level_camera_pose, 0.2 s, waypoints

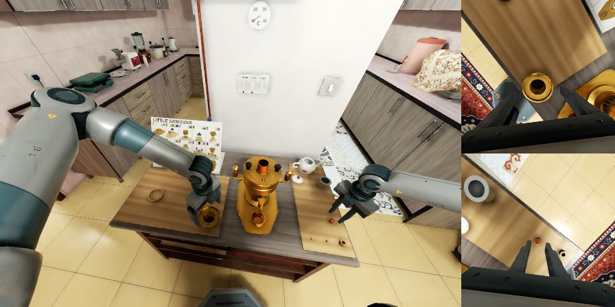R 456 652 308, 0 100 0, 37 0 -93, 37. L -93 612 307, 0 100 1, 58 0 82, 114. Camera 1522, 0 68 73, 100 0 0
R614663327500600500537500407037 L477653327500600501558500582114

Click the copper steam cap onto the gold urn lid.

R614666327
